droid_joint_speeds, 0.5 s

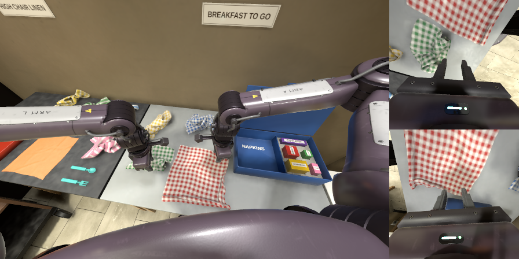R joints 104 41 -114 123 -72 0 80, 377 -147 143, 0 0 -100, 100 -1 0, 36. L joints 104 41 -114 123 -72 1 80, 379 144 144, 0 0 -100, -100 0 0, 36. Torso joints 766. Base. Head -8 52. Camera 130 -11 670, 61 -9 -79, -14 -99 0

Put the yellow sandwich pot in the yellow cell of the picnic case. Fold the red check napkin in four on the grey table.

[0.00, 0.00, 0.00, 0.00, 0.00, 0.00, 0.00, 0.68, 0.00, -0.01, 0.00, -0.01, 0.00, 0.00, 0.00, 0.67, 0.000, -0.003, -0.058, 0.420, 0.00, 0.00]
